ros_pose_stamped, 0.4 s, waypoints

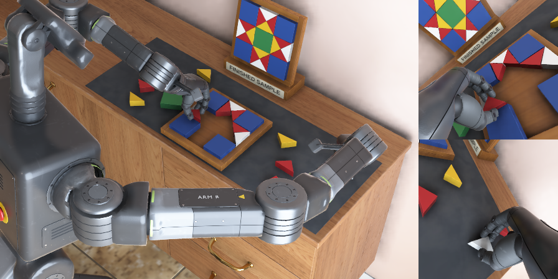R 684 -281 22, 0 0 -100, 67 74 0, 18, tips 15 30 124, 24 62 125, 6 63 125, -10 40 64, -21 39 57. L 519 86 43, 0 0 -100, -98 -19 0, 18, tips 15 -31 124, 24 -64 126, 6 -64 125, -10 -42 58, -22 -41 52. Camera -265 -959 1292, 43 54 -72, 78 -63 0
right_pose: {position: {x: 0.6845, y: -0.2810, z: 0.0221}, orientation: {x: -0.357, y: -0.934, z: 0.001, w: 0.001}}
right_gripper: {position: 0.0178}
right_thumb: {thumb_x: 0.0149, thumb_y: 0.0299, thumb_z: 0.1242}
right_index: {index_x: 0.0243, index_y: 0.0621, index_z: 0.1254}
right_middle: {middle_x: 0.0061, middle_y: 0.0633, middle_z: 0.1250}
right_ring: {ring_x: -0.0097, ring_y: 0.0401, ring_z: 0.0635}
right_little: {little_x: -0.0209, little_y: 0.0391, little_z: 0.0571}
left_pose: {position: {x: 0.5192, y: 0.0864, z: 0.0427}, orientation: {x: 0.770, y: -0.638, z: 0.000, w: 0.001}}
left_gripper: {position: 0.0184}
left_thumb: {thumb_x: 0.0149, thumb_y: -0.0306, thumb_z: 0.1243}
left_index: {index_x: 0.0237, index_y: -0.0638, index_z: 0.1256}
left_middle: {middle_x: 0.0060, middle_y: -0.0642, middle_z: 0.1251}
left_ring: {ring_x: -0.0097, ring_y: -0.0420, ring_z: 0.0575}
left_little: {little_x: -0.0216, little_y: -0.0409, little_z: 0.0521}

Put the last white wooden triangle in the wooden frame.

right_pose: {position: {x: 0.6826, y: -0.2794, z: 0.0451}, orientation: {x: -0.357, y: -0.934, z: 0.001, w: 0.001}}
right_gripper: {position: 0.0028}
right_thumb: {thumb_x: 0.0158, thumb_y: 0.0351, thumb_z: 0.1227}
right_index: {index_x: 0.0230, index_y: 0.0591, index_z: 0.1247}
right_middle: {middle_x: 0.0061, middle_y: 0.0613, middle_z: 0.1242}
right_ring: {ring_x: -0.0097, ring_y: 0.0401, ring_z: 0.0605}
right_little: {little_x: -0.0210, little_y: 0.0401, little_z: 0.0544}
left_pose: {position: {x: 0.5186, y: 0.0862, z: 0.0415}, orientation: {x: 0.771, y: -0.637, z: -0.002, w: 0.001}}
left_gripper: {position: 0.0246}
left_thumb: {thumb_x: 0.0148, thumb_y: -0.0274, thumb_z: 0.1242}
left_index: {index_x: 0.0239, index_y: -0.0672, index_z: 0.1257}
left_middle: {middle_x: 0.0060, middle_y: -0.0685, middle_z: 0.1252}
left_ring: {ring_x: -0.0098, ring_y: -0.0414, ring_z: 0.0581}
left_little: {little_x: -0.0211, little_y: -0.0404, little_z: 0.0524}
